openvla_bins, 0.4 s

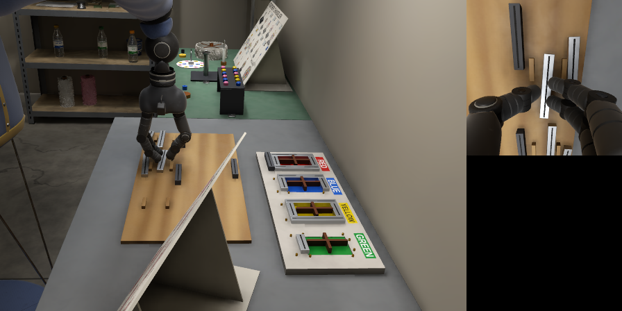R -172 -9 1207, -5 90 44, -100 -3 -4, 8, tips 0 -17 176, 15 15 178, -15 14 178. Base. Camera 561, 4 -90 -43

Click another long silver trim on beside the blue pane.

128 129 128 128 128 128 0 128 132 128 128 124 128 128 124 128 128 128 128
